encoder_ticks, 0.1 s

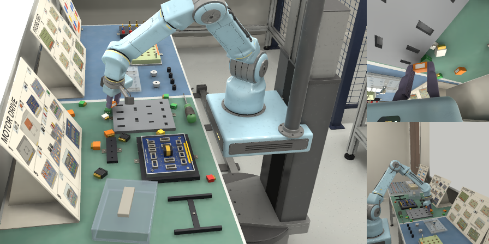R joints -48 41 -49 110 21 42 18, 557 81 44, 17 -17 -97, 71 70 0, 27. Torso joints 420. Base. Camera 562 1447 852, -16 -82 -54, -99 16 4
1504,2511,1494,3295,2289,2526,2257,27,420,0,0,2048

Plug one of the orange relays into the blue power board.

1537,2481,1546,3278,2296,2726,2276,0,420,0,0,2048
